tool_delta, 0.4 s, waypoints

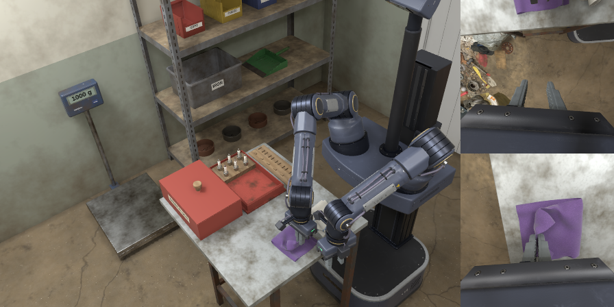R 131 1264 976, 0 100 0, -62 0 78, 4. L 217 1179 816, 0 100 0, 90 0 43, 35. Base. Camera 1301, -6 65 76, 100 9 0

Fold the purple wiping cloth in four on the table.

R500495506500500500496 L500500500 B500500500
